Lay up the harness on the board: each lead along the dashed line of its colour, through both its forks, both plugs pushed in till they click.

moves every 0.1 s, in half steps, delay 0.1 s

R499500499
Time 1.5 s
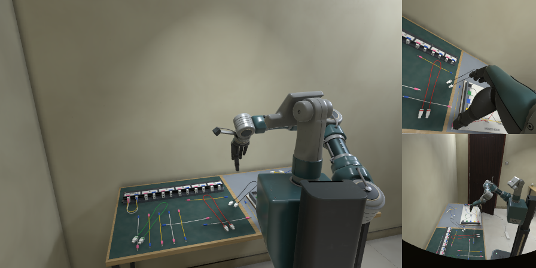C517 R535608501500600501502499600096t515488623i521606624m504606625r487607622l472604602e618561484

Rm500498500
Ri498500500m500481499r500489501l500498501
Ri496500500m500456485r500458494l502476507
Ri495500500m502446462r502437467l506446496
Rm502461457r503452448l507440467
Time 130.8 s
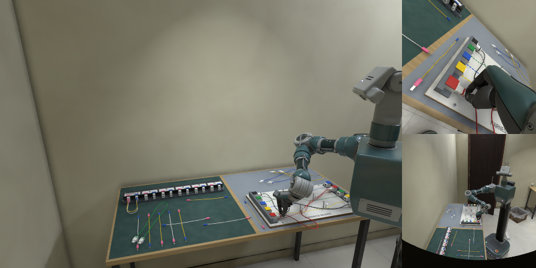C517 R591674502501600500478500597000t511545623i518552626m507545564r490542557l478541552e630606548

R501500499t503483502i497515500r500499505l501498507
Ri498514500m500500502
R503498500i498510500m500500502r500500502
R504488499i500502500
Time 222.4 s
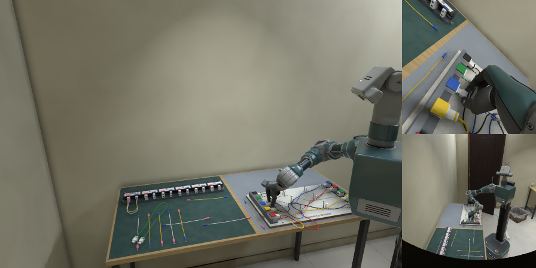C517 R584674527501600503477498597003t516534624i517558625m507545563r490543555l478542551e655616551

R492498494503506500500
R492498494500508500500
hold
R495498497
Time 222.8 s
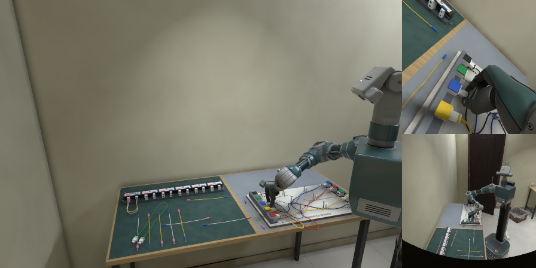C517 R583674526501600503481497598003t515534624i516558625m507545563r490543555l478542551e652617550

hold
hold
Rt505518494
hold
R498500494500502503500t506525490i504475489
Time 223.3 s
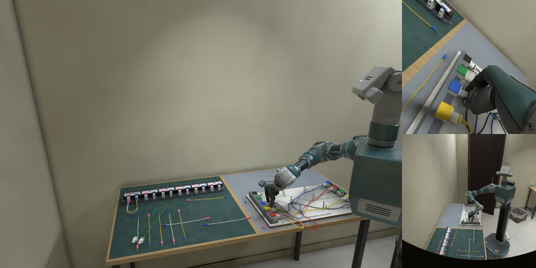C517 R582674527502600503481497598003t515534624i516558625m507545563r490543555l478542551e652617550

R496500496500504506500t506527489i505473488
R495498494499504508500i505473487
R493498495t506527488
hold
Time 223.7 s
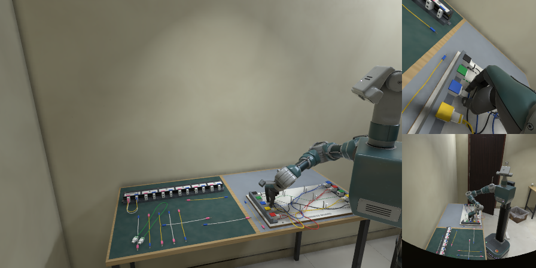C517 R582674526499600503483497599002t515534624i516558625m507545563r490543555l478542551e652617550

R492500494
R496498496t503514496i502486495
R503500497t501500500i500499500
R507500499500498500500t501499500i500501500
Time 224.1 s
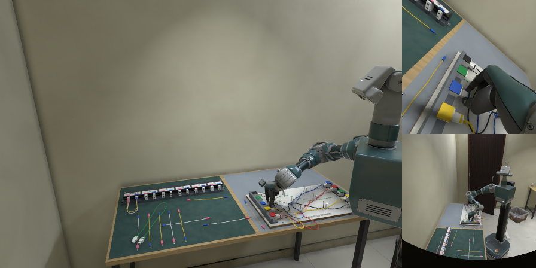C517 R582674526498600503483497599002t514534624i516558626m507545563r490543555l478542551e652618550

R510500499499496499500t501499500i500501500
R518500500497494497500t500498500i500501500
R528502502495492497500
R528502502496492498500i500501499
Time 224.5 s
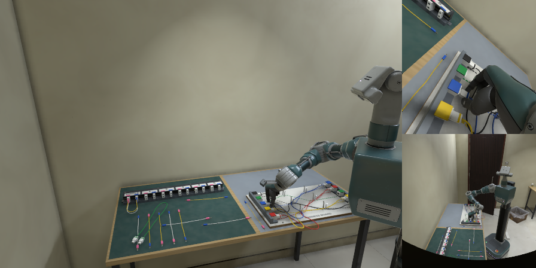C517 R583674526498600502481497598006t515532624i516560626m507545563r490543555l478542551e655617550

hold
Rt500501500i499502500m500500503r500499502l500499501
Rm500499506r500498506l501497503
Rt500505500i500496500m499498510r500498510l501497509
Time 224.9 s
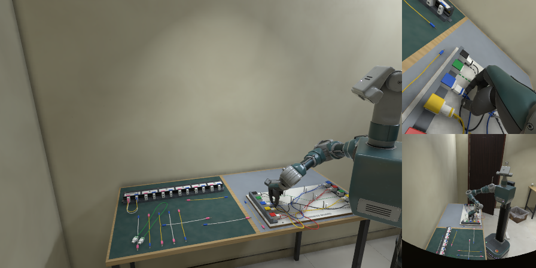C517 R587675527499600500477500597007t514531624i515562625m507545564r490543556l478542551e659615551

Ri501494500
Rt501504500i501494500
Rt501504500i501494500
Rt500504500i500494500
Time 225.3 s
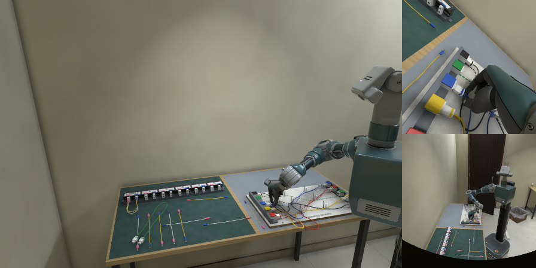C517 R587675527499600500477500597000t515536624i516557626m506543574r490541566l478539559e659615551

Rt500504500i501495499
Rt500505500i501494498
R500500497t500506500
Rt500506500
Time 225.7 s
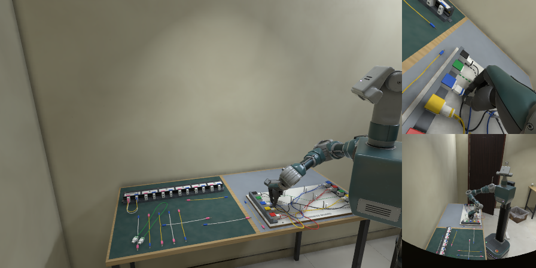C517 R587675527499600500478500597000t515539625i516554626m506543574r490541566l478539560e659615551

R497500497t500507498i501493498
R495498497t501517493i503481493m500500498r500500498l501500498
R489496494t503526487i506470486m501500497r500500497
R486496494t503530485i506469484m501500497r500500497l501500497
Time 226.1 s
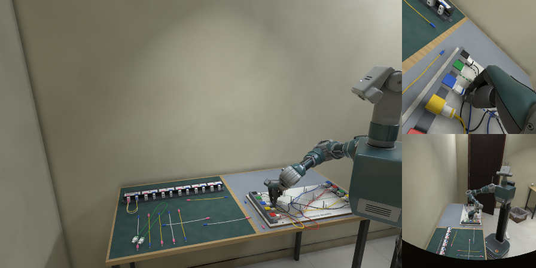C517 R587675527500600500478500597000t515541625i516555626m506543574r490541566l478539560e659616551

R484494491m500500497r500500497
R484494491t505527487m500500497r500500497l501500497
R481496490m500500497r500500497
R481496490m500500497r500500497l500500498
